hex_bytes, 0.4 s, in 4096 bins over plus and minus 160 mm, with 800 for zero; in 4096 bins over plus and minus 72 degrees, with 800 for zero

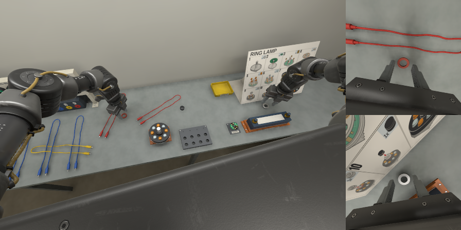R 563 702 492, 3 100 8, 95 0 -32, 48. L -287 715 424, 1 100 0, 32 0 95, 45. Base. Head -15 60. Camera 1544, 0 87 50, 100 0 0

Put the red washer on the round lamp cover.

80080080080080080090980180288F800800800983800800800800800
